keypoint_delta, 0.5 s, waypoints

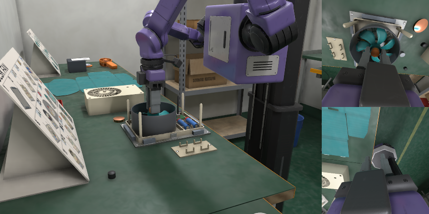R -42 246 1361, 0 100 0, 75 0 67, 31. L -27 281 818, 0 100 0, -33 0 94, 32. Base. Camera 1163, 0 32 95, 100 1 0

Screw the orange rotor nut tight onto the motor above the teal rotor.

R500500500500499500500499500 L499499500469500466533500532 B500500500
